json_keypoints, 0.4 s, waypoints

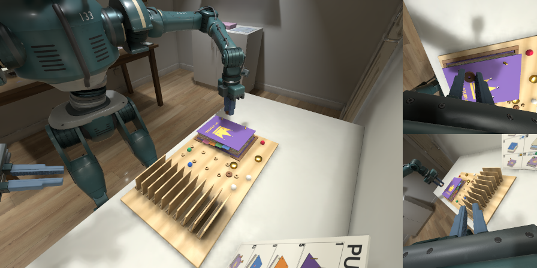R 415 -164 236, 26 87 -42, 80 -43 -41, 12. L 353 411 105, 1 1 -100, 97 -23 0, 21. Base. Camera 777 -105 522, -59 50 -63, 66 75 -2
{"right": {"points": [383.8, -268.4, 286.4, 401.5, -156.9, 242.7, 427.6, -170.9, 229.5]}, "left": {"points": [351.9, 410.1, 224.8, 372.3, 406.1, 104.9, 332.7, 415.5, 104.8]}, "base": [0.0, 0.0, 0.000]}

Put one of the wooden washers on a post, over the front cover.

{"right": {"points": [384.1, -268.3, 286.3, 401.8, -156.9, 242.5, 427.9, -170.9, 229.3]}, "left": {"points": [330.7, 412.9, 211.4, 340.4, 410.7, 91.4, 320.9, 415.2, 91.4]}, "base": [0.0, -0.1, 0.000]}
